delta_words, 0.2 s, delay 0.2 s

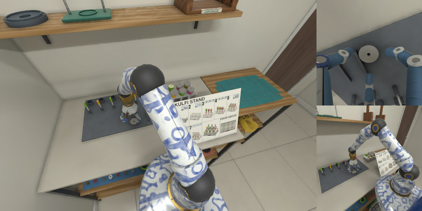R -168 699 472, 0 100 -1, -82 1 57, 70, tips 0 -43 147, 37 22 146, -37 22 147. Base. Head -14 50. Camera 764, 0 77 64, 100 0 0

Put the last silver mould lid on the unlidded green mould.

R down 22 cw 1t500500500i500500500m500501500 B500500500
